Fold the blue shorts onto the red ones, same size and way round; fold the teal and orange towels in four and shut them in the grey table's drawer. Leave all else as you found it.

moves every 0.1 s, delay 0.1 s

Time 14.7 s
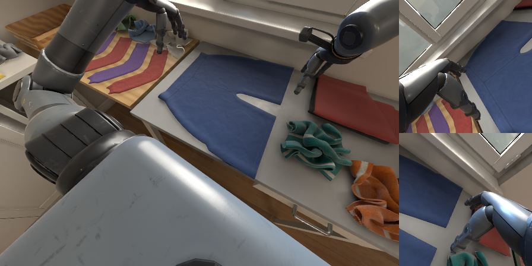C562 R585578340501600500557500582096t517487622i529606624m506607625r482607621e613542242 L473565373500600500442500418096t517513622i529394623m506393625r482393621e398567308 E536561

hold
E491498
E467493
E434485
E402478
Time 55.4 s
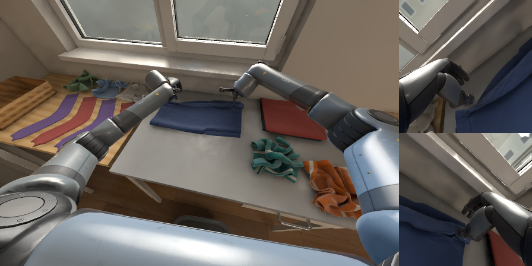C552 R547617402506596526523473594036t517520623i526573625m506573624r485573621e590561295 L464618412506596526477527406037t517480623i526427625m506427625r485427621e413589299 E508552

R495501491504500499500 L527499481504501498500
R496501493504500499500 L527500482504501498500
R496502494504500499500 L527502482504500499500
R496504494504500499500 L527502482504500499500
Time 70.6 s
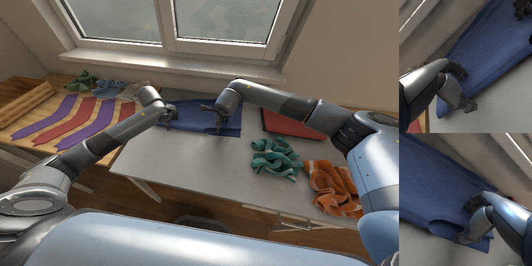C552 R523630361497599486524514596070t516504624i528590625m506590624r484590621e591562294 L460630366497599486476486404071t517497623i528410625m506409625r484410621e397593281 E508552

R499500495 L498500495m500502500
R498500495i500499500m500500501 L498500496
R499500495i500499499 L499500496
R499500495 L499500496
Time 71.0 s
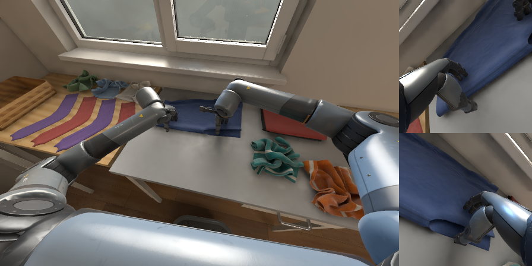C552 R523630359497599486524514596070t516504624i528590625m506590624r484590621e592562293 L459630364497599486476486404070t517497623i528410625m506411624r484410621e396593280 E508552

R499500496 L499500495
R499500496 L498500495
hold
Ri500500501
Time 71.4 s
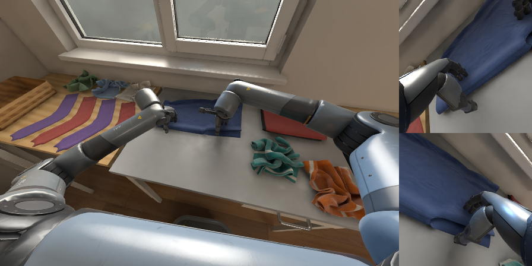C552 R522630358497599486524514596070t516504624i528590624m506591625r484590621e592562293 L459630362497599486477486404070t517497623i528410625m506410624r484410621e395593279 E508552

hold
Li500501500
Rm500499500 Lm500500501
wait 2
R499501498500499501500 L500501498i500501501
R499501497 L500501497
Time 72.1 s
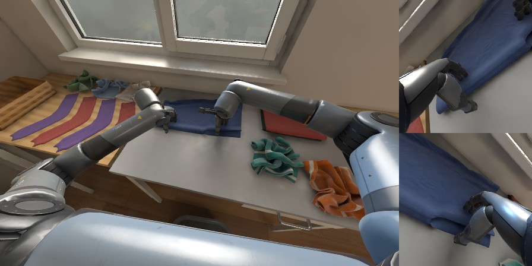C552 R522630357497599486524514596070t516504624i527590625m506590625r484590621e592562293 L459630362497599486476486404070t517497623i528410625m506410625r484410621e395593279 E508552

R499500496m500499500 L499500496m500500499
R499501495 L498501495
R499500496 L498501496
R499500496 L499500497
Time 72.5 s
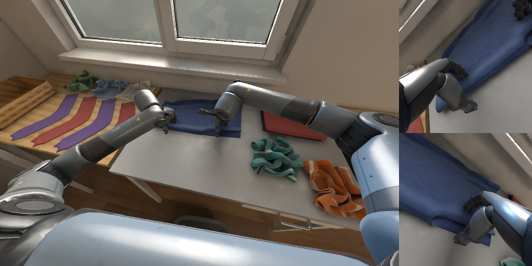C552 R522630356496599486523514596070t516504624i528590625m506590625r484590621e593562292 L458630360497599486477486404070t517497623i527410625m506409624r484410621e394593277 E508552

R499500497 L500500497i500502499
R499500498 L499500497
hold
R500500499
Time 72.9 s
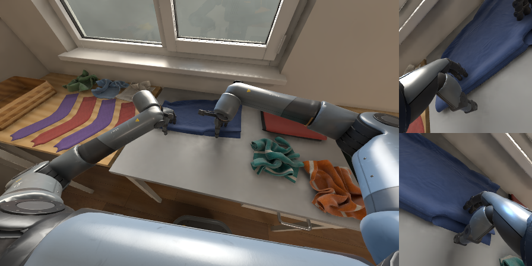C552 R521630355496599486523514596070t516504624i528590625m506590625r484590621e593562292 L458630359497599486476486404070t517497623i527412625m506409624r484410621e393593276 E508552

Ri500499499 Li500499500
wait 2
R500493501t500497499i500503500m500502499r500503500 L500493501500500499500t500502500i500497500m500499500r500498500
R501484501t500495500i501505501m500505500r500505500 L501484501501500499500t500505500i501493500m500496500r500495500
R505474502502499499500m500505500 L501474500503499500500i501494500m500495500
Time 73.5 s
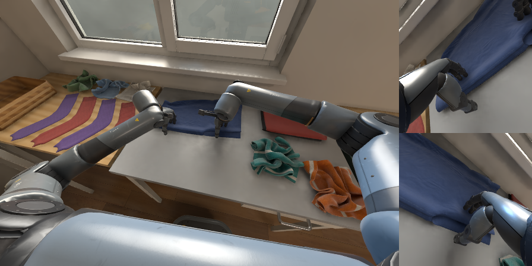C552 R522629354496599486523514596070t516503624i528590624m506590625r483591621e594561292 L458629359497599486476486404071t517497623i527410625m506409624r484410621e393593276 E508552

R511468503504498499500 L502468499504498499500i500497500
R518469502505497499500i500501500 L504469497504497499500m500499500
R524474500504497499500 L506474496504497499500
R530479500503497499500 L507479496503497499500
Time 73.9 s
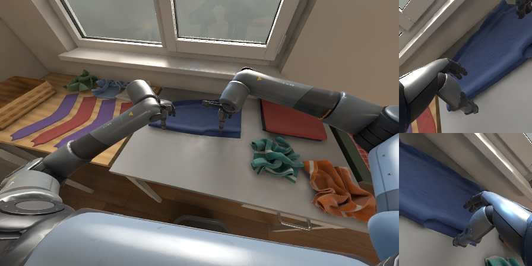C552 R526616356498600491520509597080t516499624i528594625m506595625r483595621e599555290 L459616359498600491479491403080t517502623i528405625m506405624r483405621e392590278 E508552

R533482499503497499500 L508483496503497499500
R534487498503498500500 L508486495503497500500
R535490498503498500500 L508489494503498500500
R533493498502498499500 L508494494502498499500
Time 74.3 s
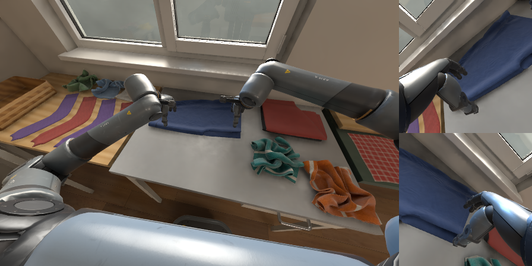C552 R538609356499600496517504598080t516499624i528595625m506595625r483595621e609549280 L462609357500600496483496402080t517502623i528405625m506405624r483405621e393590279 E508552

R529496498502498499500 L507496495502498499500
R523498499 L505498496
R516499499501500500500 L503499497501500500500
R508500500501500500500
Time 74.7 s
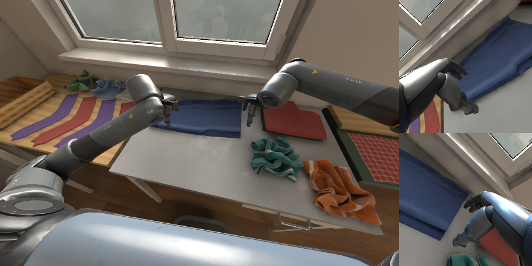C552 R552607355500600499514501599080t516499624i528595625m506595625r483595621e616547271 L465606355501600500486500401080t517502623i528405625m506405624r483405621e393591280 E508552

R503500500
L500500500
hold
hold
R498501499500500501500
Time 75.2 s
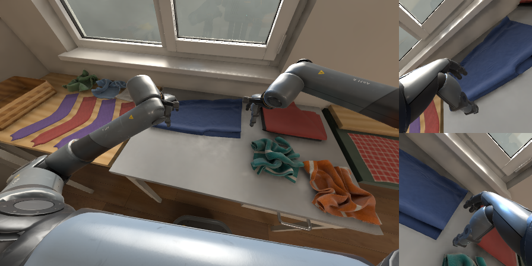C552 R555606355500600500514500599080t516499624i528595625m506595625r483595621e617547269 L466606355501600500486500401080t517502623i528405625m506405624r483405621e394591280 E508552

R494503497499499503500
R490505494498497505500
R485507491498496508500
R480508488498496511500
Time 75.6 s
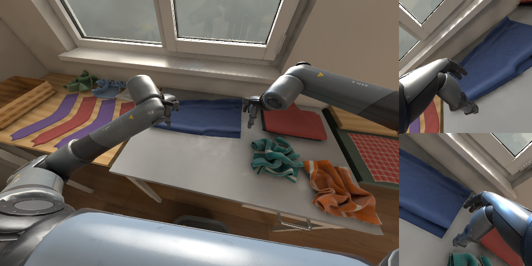C552 R552608353494600498511502599080t516499624i528595625m506595625r483595621e617547269 L466606355501600500486500401080t517502623i528405625m506405624r483405621e394591280 E508552

R475509485497496514500
R471508482496496517500
R468506479496496520500
R465503478497496523500e506508489
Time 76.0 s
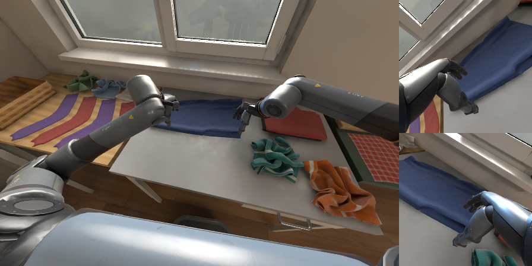C552 R539612345472596492503509600080t516499624i528595625m506595625r483595621e618551267 L466606355501600500486500401080t517502623i528405625m506405624r483405621e394591280 E508552

R464498477497498526500e505510488
R464492477496500529500e505513487
R466487479496502531500e506513485
R472482483496506532500e506514483 L500500500
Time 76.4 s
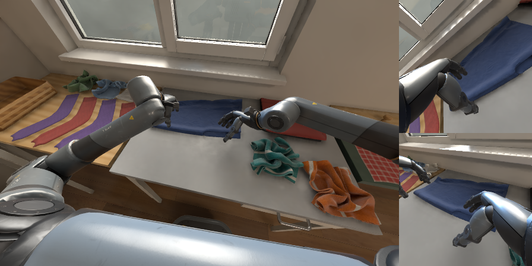C552 R522609335437576486496514599080t516499624i528595625m506595625r483595621e620556262 L466607355501600500486500401080t517502623i528405625m506405624r483405621e394591280 E508552

R479476488495510533500e506512482
R487473494495514534500e506511481
R497471502493519535500e505513480
R505468510487523537500
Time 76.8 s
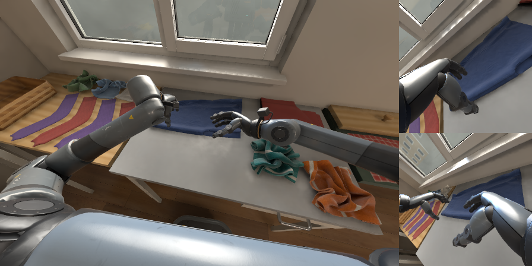C552 R513597331407535496504522598080t516499624i528595625m506595625r483595621e623561254 L466606355501600500486500401080t517502623i528405625m506405624r483405621e394591280 E508552

R505464518480522539500
R503461523474517540500e497515501
R503463525471514541500e496516504
R507470525469513541500e495515505
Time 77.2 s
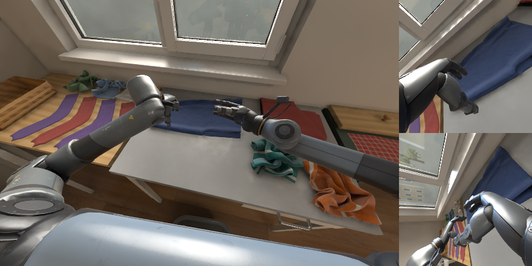C552 R515578340404482523508558581080t516499624i528595625m506595625r483595621e623566251 L466606355501600500486500401080t517502623i528405625m506405624r483405621e394591280 E508552

R510476524467513541500e495514505
R512484523466512540500e495514504
R511494522465511539500e495513505
R513501523464511539500e494512506
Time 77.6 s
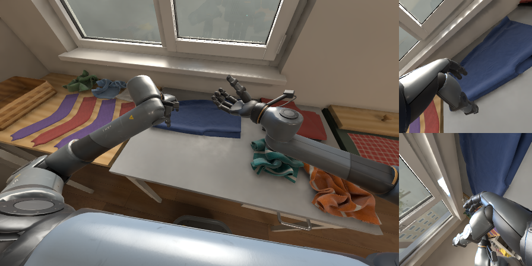C552 R520569351429453553480585549080t516499624i528595625m506595625r483595621e621572253 L466606355501600500486500401080t517502623i528405625m506405624r483405621e394591280 E508552

R523507528463515538500e495509506
R536513533462521536500e497504505
R544518532461524534500e497501506
R543522525461525533500e498499506
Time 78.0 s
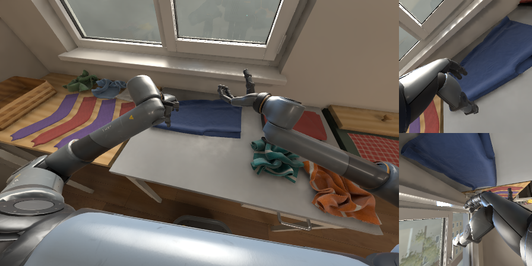C552 R532572365473465590437577511080t516499624i528595625m506595625r483595621e619576256 L466606355501600500486500401080t517502623i528405625m506405624r483405621e394591280 E508552

R537526516462524533500
R530526507464523532500
R522525499465522530500
R515523493466520528500
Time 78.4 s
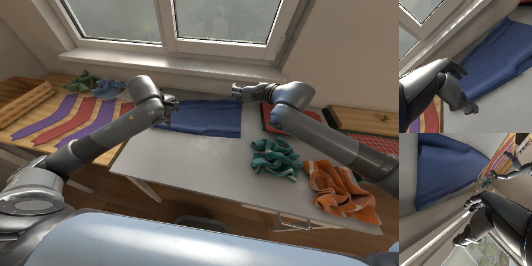C552 R551586373515526595407535505080t516499624i528595625m506595625r483595621e618575258 L466606355501600500486500401080t517502623i528405625m506405624r483405621e394591280 E508552

R508519488467518526500e498498506
R503515485469516523500e498500505
R499512482471515521500
R498508481473514519500
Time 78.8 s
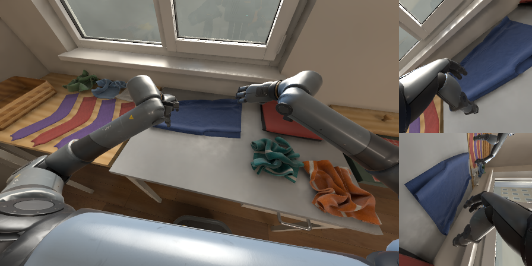C552 R554596367518574565403505522080t516499624i528595625m506595625r483595621e618574260 L466606355501600500486500401080t517502623i528405625m506405624r483405621e394591280 E508552

R500503482474513516500
R504498483475513513500
R509495485477513511500
R510494487480513508500
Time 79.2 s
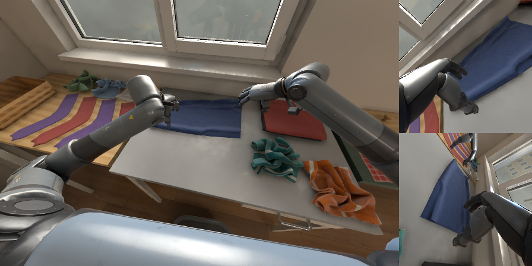C552 R554598359509594533408495540080t516499624i528595625m506595625r483595621e618572261 L466606355501600500486500401080t517502623i528405625m506405624r483405621e394591280 E508552

R510492489484511506500
R508493491487508505500e500498501
R506494493490506504500
R503496495493504502500
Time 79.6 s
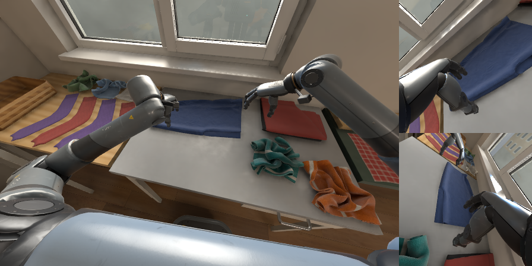C552 R558595353502600507417498555080t516499624i528595625m506595625r483595621e618570262 L466606355501600500486500401080t517502623i528405625m506405624r483405621e394591280 E508552

R502497498
R500499499499501500500
R500500500
hold
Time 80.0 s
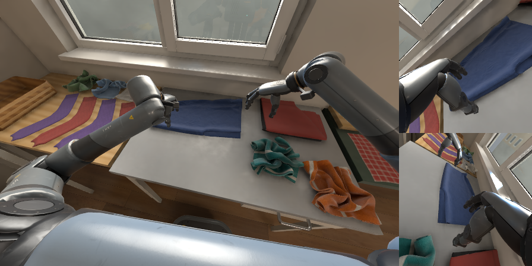C552 R559594351500600500419500559080t516499624i528595625m506595625r483595621e618569262 L466606355501600500486500401080t517502623i528405625m506405624r483405621e394591280 E508552

hold
B501500503
B504500514
B508500532
L498501501500499500500 B512501550
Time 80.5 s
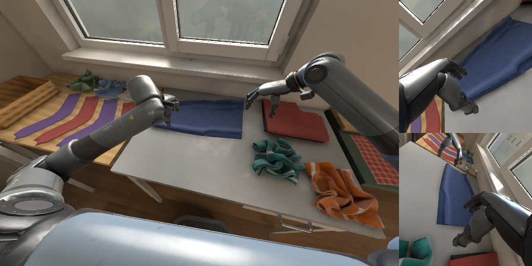C552 R559594351500600500419500559080t516499624i528595625m506595625r483595621e618569261 L466606355500600500486500401080t517502623i528405625m506405624r483405621e394591281 E508552

R497500502 B515501560
B516501562
R499500500 B514501557
B512501547
